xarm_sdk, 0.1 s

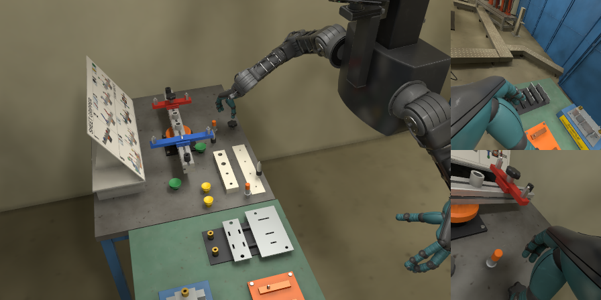R 380 -477 107, 0 1 -100, 37 -93 -1, 61, tips 15 9 124, 24 85 125, 7 84 125, -10 40 66. L 327 542 403, 64 -46 -62, -40 -88 24, 96, tips 15 12 123, 21 -106 124, 4 -106 125, -13 -107 122. Base. Camera 908 959 1202, -26 -71 -65, -93 36 -3
right.set_servo_cartesian([379.9, -476.7, 107.1, -179.7, -0.4, 21.7])
right.set_gripper_position(539)
right.move_thumb(14.7, 8.7, 123.9)
right.move_index(23.9, 84.7, 125.0)
right.move_middle(6.6, 84.4, 125.2)
right.move_ring(-9.8, 40.0, 66.0)
left.set_servo_cartesian([326.9, 542.2, 403.1, 159.0, -48.1, -8.4])
left.set_gripper_position(850)
left.move_thumb(15.0, 12.0, 123.1)
left.move_index(21.1, -105.7, 124.2)
left.move_middle(4.0, -106.2, 125.3)
left.move_ring(-12.6, -106.9, 121.5)
base.move(0.0, 0.0, 0.0)

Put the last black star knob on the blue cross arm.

right.set_servo_cartesian([353.8, -479.4, 88.1, -179.7, -0.4, 20.7])
right.set_gripper_position(542)
right.move_thumb(14.8, 8.3, 123.9)
right.move_index(23.9, 84.9, 125.0)
right.move_middle(6.6, 84.6, 125.2)
right.move_ring(-9.8, 40.0, 65.5)
left.set_servo_cartesian([327.2, 542.4, 403.2, 159.1, -48.0, -8.4])
base.move(-0.1, -0.1, 0.0)
